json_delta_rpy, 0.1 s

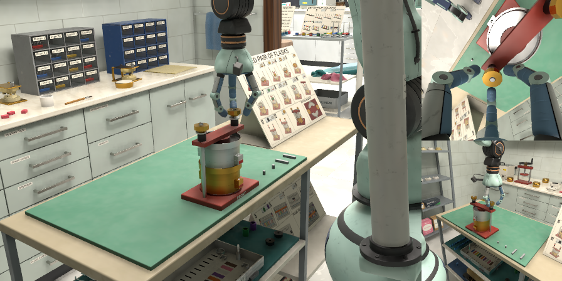R 370 -57 207, 1 0 -100, 99 17 0, 45, tips 0 -30 147, 26 15 147, -27 15 147. Base. Camera -246 839 499, 58 -75 -32, -80 -60 -4

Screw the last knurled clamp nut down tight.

{"arm": {"rotation": {"roll": 0.0, "pitch": -0.1, "yaw": 12.2}}}
